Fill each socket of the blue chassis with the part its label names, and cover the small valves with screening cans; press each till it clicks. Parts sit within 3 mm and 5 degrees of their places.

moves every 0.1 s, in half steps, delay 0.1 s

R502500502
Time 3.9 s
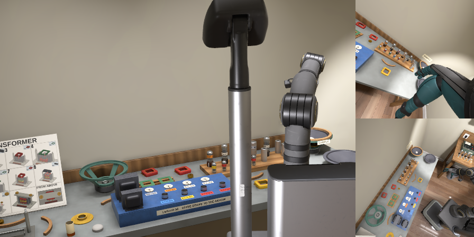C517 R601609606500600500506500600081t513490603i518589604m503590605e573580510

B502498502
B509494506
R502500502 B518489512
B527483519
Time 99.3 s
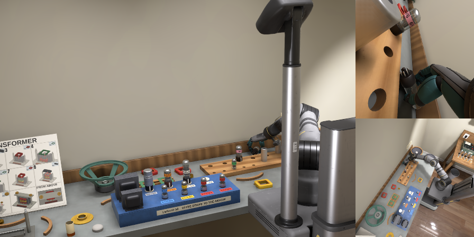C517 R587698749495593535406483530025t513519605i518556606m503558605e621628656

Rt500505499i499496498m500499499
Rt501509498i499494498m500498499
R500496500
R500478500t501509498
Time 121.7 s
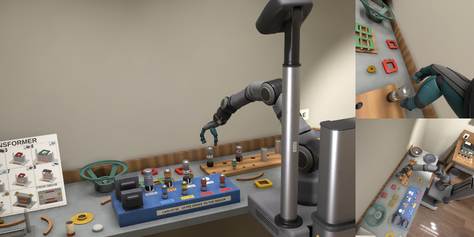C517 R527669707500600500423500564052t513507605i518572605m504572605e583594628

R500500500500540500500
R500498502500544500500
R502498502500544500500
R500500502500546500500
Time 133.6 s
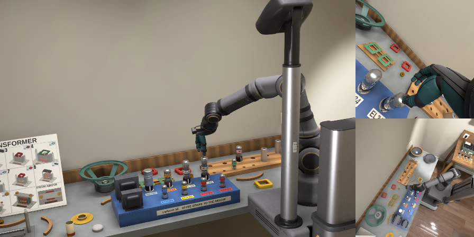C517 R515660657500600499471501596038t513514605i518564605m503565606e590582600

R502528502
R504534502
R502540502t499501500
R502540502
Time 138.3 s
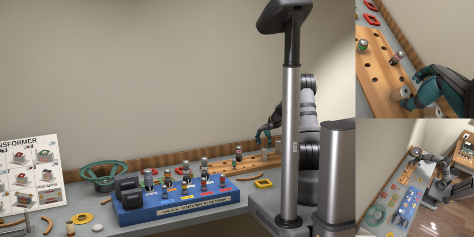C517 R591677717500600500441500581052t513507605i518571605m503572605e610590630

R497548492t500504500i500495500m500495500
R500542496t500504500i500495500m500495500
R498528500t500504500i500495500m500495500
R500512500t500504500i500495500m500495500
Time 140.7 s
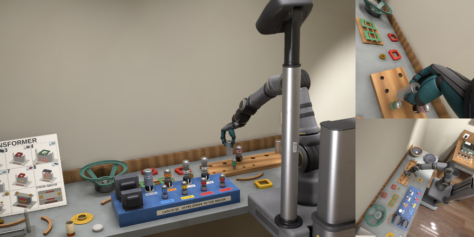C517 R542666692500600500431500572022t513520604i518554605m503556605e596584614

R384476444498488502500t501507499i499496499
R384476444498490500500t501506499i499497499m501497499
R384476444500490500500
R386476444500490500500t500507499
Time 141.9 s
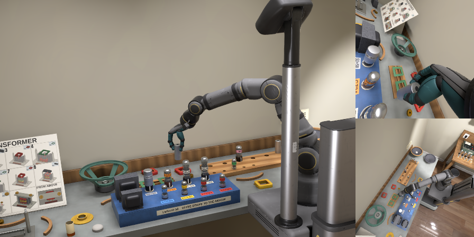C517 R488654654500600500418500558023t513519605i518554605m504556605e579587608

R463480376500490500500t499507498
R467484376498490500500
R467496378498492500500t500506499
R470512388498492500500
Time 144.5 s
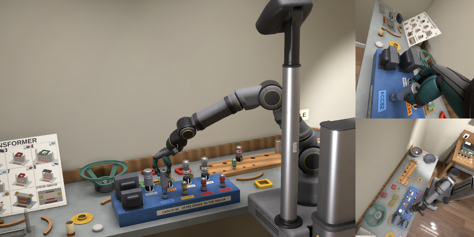C517 R476667614501600501413500549023t513519604i518554605m504556605e572590596

R502536502t501507499i500497499m500497499
R502524502
R502522502
R502522502
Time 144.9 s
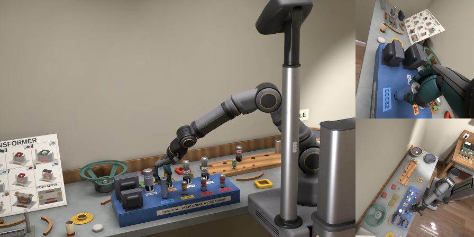C517 R476673614501600501413500549023t513519605i518554605m503556605e570591595

R502518502
hold
hold
hold
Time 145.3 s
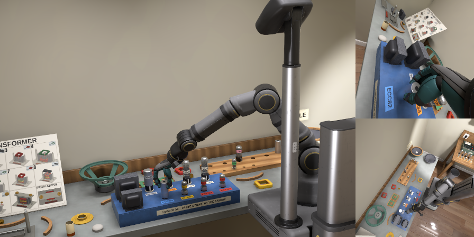C517 R476676614501600501413500549023t513519605i518554605m503556605e569592595

R502500502t500505499m500498499
R502502502t500502500i500499500m500499500
Rt500499500i500501500m500501500
R500502502t500499500i500502500m500501500
Rt500498500i500502500m500502500
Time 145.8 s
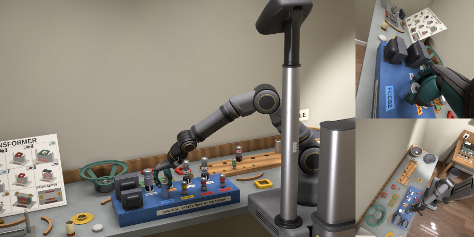C517 R476676614501600501413500549025t513519605i518555605m503556606e569592595

R500496502t500498500i500503500m500503500
R502478502t500495500i500507500m500507500
R502460502498500502500t500496500i500507500
R494454506t500498500
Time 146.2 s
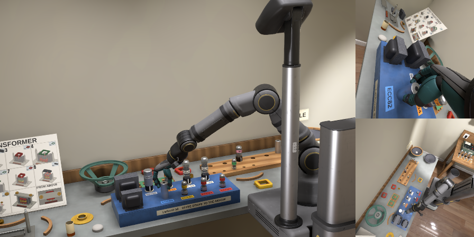C517 R476675614501600501413500549034t513515605i518561605m503562606e570591595

R487460513
R478476522
R476492524
R481508517
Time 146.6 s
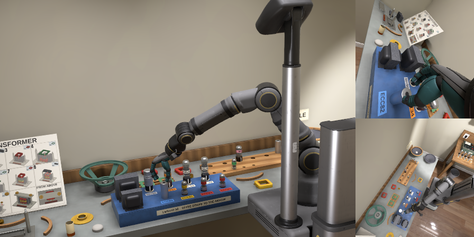C517 R473669616500600500413500549038t513514605i518564605m503564606e569592597

R491518509
R498524502
R502530502
R504536502t499501500
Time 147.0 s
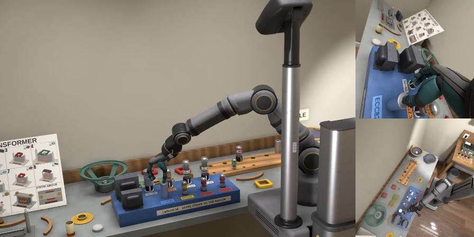C517 R471671617500600500413500549038t513513605i518564605m503564606e567593598

R502544504t499501500
R502544504
hold
R502544504502500500500
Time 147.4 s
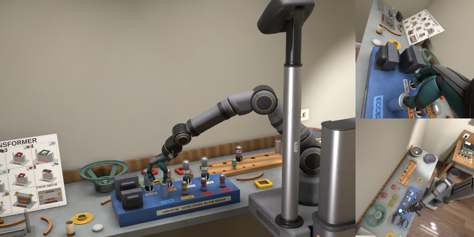C517 R471671617500600499413501549037t512514604i518564605m503564606e566594599

Rt501500501
hold
R502538506t501497502i500504500m500503500
R502518506t501491502i500508500m500507500
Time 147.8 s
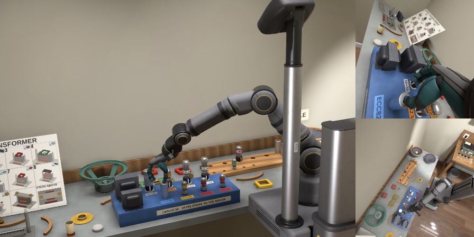C517 R471671617501600498413501548037t512515603i518564605m503564606e566594599

R502490506t501490502
R509448509t501488502
R519406517t500488501
R543390539502502504500t499498500
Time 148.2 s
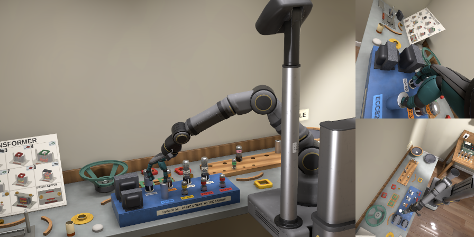C517 R472667618501600499413501549054t514505606i518572605m503571605e570591599

R565410563t499503499
R584448582
R595478591500502500500
R599500595
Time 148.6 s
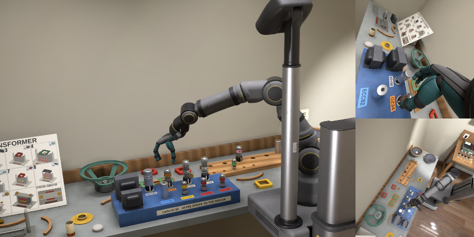C517 R483653629500600500413500550052t513506605i518572605m503571605e583585601

R601510595500504500500
R603514595
R607516593500504498500
R609516588
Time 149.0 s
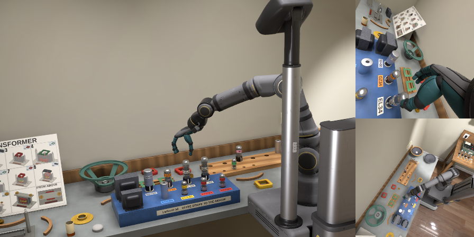C517 R501654646499600500414500551052t513507605i518572605m503571605e593582602

R612516584500504498500
R614516580
R616516578500504500500
R618516574
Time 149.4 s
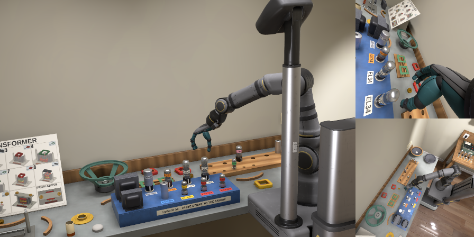C517 R520657660500600500415500553052t513507605i518572605m503571605e599580601

R619516570
R621516569502502500500
R621516567
R621516567500504498500
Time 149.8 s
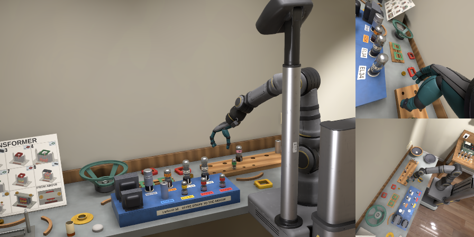C517 R541660673499600500416499555052t513507605i518572605m503571605e603580601

R621516567
R621516567500504498500
R621518567
R621516567
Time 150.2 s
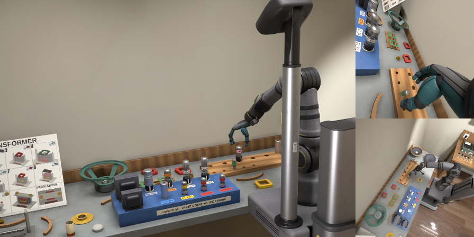C517 R563663685500600500417500556052t513507605i518572605m503571605e603581606

R621516567500502500500e492514555
R621516567500504500500
R621516567
R621516567
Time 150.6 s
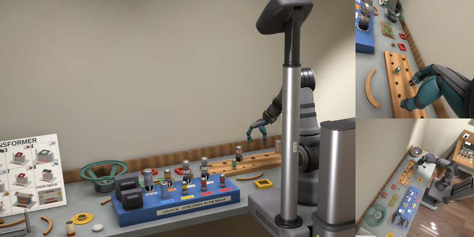C517 R584666697500600500418500557052t513507605i518572605m503571605e602584617

R621518567500502500500
R621518567
R617522566500504500500
R602528557
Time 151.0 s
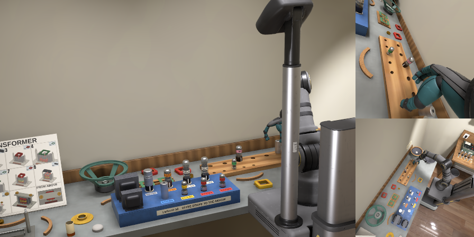C517 R603668707499600499419500558052t513507605i518572605m503571605e604589627

R581534544
R550534526
R523532512
R504522504
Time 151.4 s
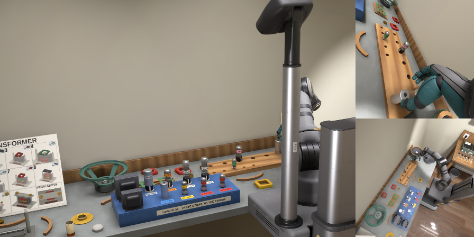C517 R619675716499600499419500559052t513507605i518572605m503571605e610598639

R500514502
R500506500
hold
hold
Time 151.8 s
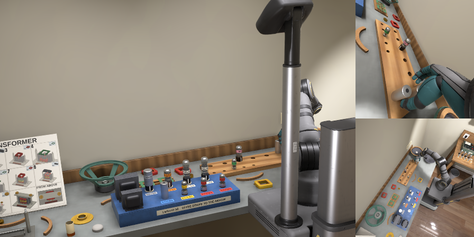C517 R619677716500600500420500559052t513507605i518572605m503571605e610598640

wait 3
R498500500
hold
hold
R500500498
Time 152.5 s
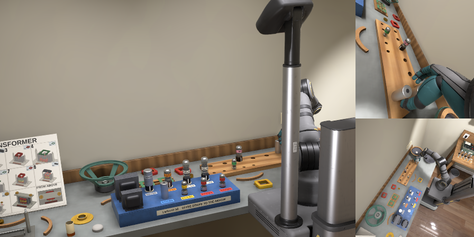C517 R619677716500600500420500559052t513507605i518572605m503571605e610598640

hold
hold
R500518502502500498500t500502500i500497500m500497500
R500536502t500504500i500495500m500495500
R500546502t500504500i500495500m500495500
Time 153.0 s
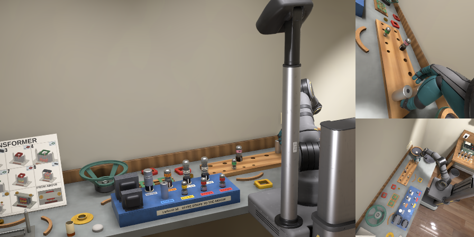C517 R619679716500600500420500559050t513507605i518570605m503570606e610599640

R498542500t500504500i500495500m500495500
R498528500t500504500i500495500m500495500e495512512
R500512500t500504500i500495500m500494500
Rt500504500i500495500m500494500
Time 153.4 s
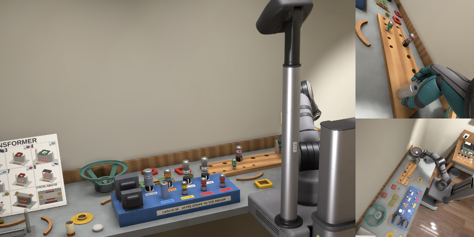C517 R619686716501600500420500559039t513512605i518564605m503563606e610601642

Rt500504500i500495500m500494500
Rt500505500i500495500m500494500
Rt500505500i500495500m500494500
Rt500505500i500495500m500494500
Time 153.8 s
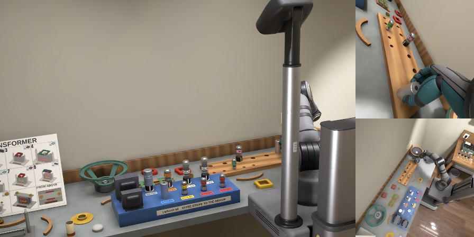C517 R619686716501600500420500559027t513517605i518558605m503556606e610601642

R500496500t499500500i500495500m500499500
R498476498i500495500m500500499
R490452495t500505499i500498499m500497498
R467430484t501511498i499497499m500495499
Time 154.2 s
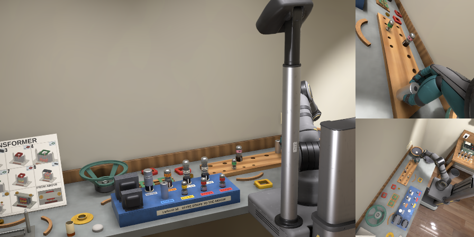C517 R619684716501600500420500559025t512516605i518554606m503555606e609599641

R440420470t501510498i499499499m500496499
R415428456i500498499
R398442447i500496499
R388456442t500508499i500495499m501495499
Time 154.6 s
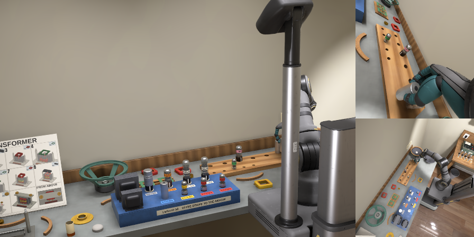C517 R608671710501600501420500560023t513519604i518555605m503554606e605590629

R381464440t500509498m501495498
R381470438
R381472438
R381472440
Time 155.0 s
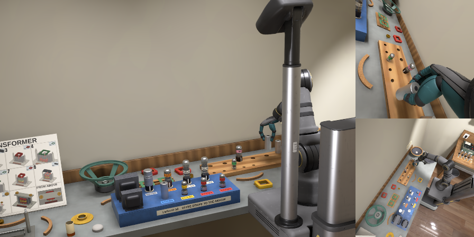C517 R587664700501600501420500560023t513519604i518554605m504554606e602583615

R381470440
R381470440
R383470440
R381470440
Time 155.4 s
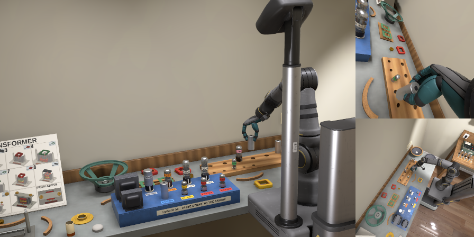C517 R566659689501600501420500559023t513519604i518554605m504554606e603580605

R381472440
R381470438
R383470438
R387470434
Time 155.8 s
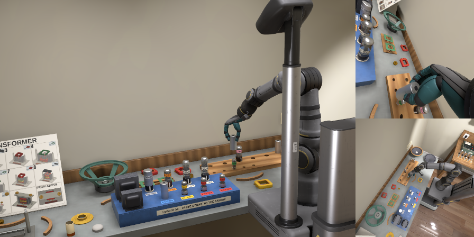C517 R545654678501600501419500559023t513519604i518554605m504554606e603580600

R391472430
R394470421
R399470413
R407470406
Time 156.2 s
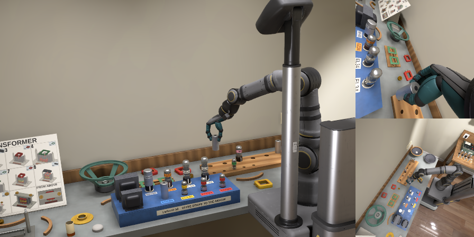C517 R525649664501600501419500559023t513519604i518554605m504554606e602580599

R415472400
R424472393
R430474389
R434482386
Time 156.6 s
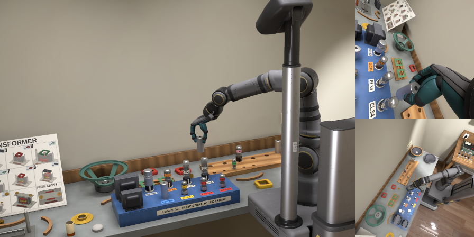C517 R510644646501600501419500559023t513519604i518554605m504554606e600580597

R436494388
R442524398
R452552415
R468576442
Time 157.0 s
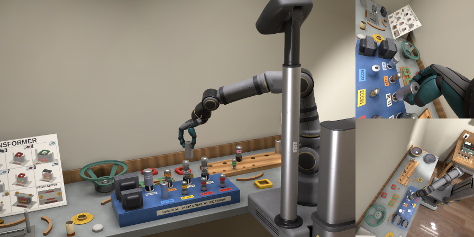C517 R499645627501600501420500559023t513519604i518554605m504554606e595581597

R484582467498500502500
R495566486t501509499m500495498
R500546496
R502526502
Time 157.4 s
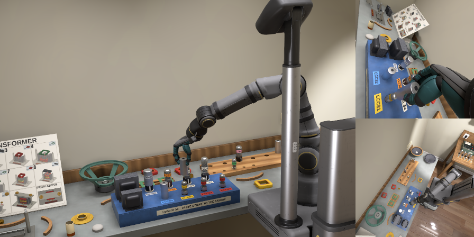C517 R495658620500600500420500559023t513519605i518554605m503554606e590582599

R502514504
hold
hold
hold
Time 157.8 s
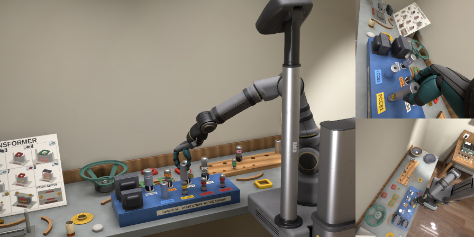C517 R495661620500600500420500559023t514519605i518554605m503554606e589582599

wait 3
R502498504
hold
hold
R502498502500502500500
hold
hold
R500506502500500498500
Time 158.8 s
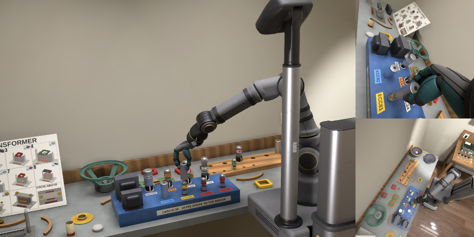C517 R495661621500600500420500560023t514519605i518554605m503554606e590582599

R498514502498500496500
R498532502
R500546502
R502552502
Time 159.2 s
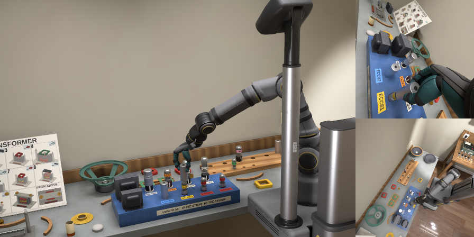C517 R495664621502600499420502560023t514519605i518554605m503554606e587583600

R502548500
R502536502
R502524502
R502520502
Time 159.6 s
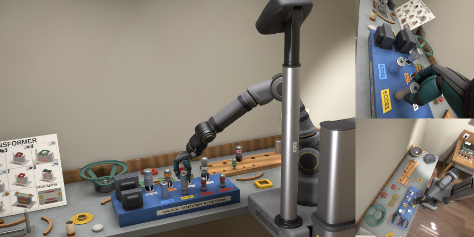C517 R495672621502600499420502560023t514519605i518554605m503554606e584584601

R502522500
R502518502
hold
Rt499510498
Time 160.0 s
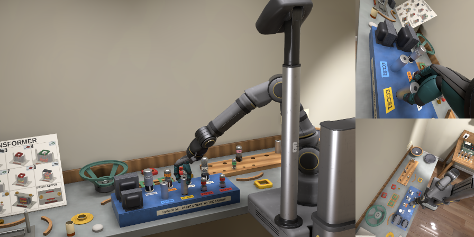C517 R495676621502600499420502560023t514519605i518554605m503554605e582585601

hold
hold
R502502502t500505499i500498499m500497499
R502504502t501500500i500500501m500499500
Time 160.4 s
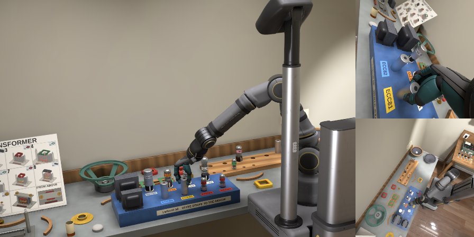C517 R495676621502600499420502560023t513519605i518554605m503554605e582585601

Rt501499500i500501500m500501500
Rt500498500i500502500m500502500
Rt500498500i500502500m500502500
R502496502t500497500i500503500m500503500
